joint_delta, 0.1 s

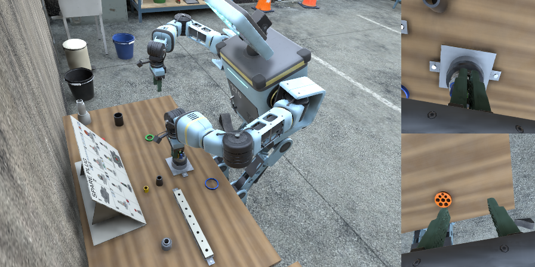R joints 128 72 -106 122 -87 86 -130, 407 -346 167, 0 0 -100, -1 -100 0, 58. L joints 112 24 -102 100 86 -78 73, 472 77 81, 1 0 -100, -5 -100 0, 5. Torso joints 435. Base. Camera 777 828 954, -37 -64 -67, -90 42 8

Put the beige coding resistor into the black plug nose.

L498500499499498501500510 B500500500
